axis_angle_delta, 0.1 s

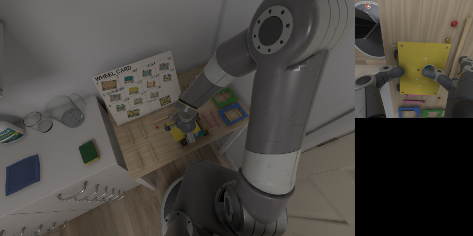R 330 265 73, 2 3 -100, 69 72 4, 39, tips 0 -34 158, 30 111 168, 0 28 160, -30 110 168. Base. Head 20 62. Camera 0 179 861, 44 16 -88, 35 -94 0

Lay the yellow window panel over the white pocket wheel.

position: 1.4 -3.0 -0.2; rotation: -0.86 -0.36 0.37 0.7; gripper: 2.4; thumb: 0.0 0.2 -0.1; index: 0.0 0.0 0.0; middle: 0.0 -0.4 -0.1; ring: 0.0 0.0 0.0
base: 0.0 0.0 0.0
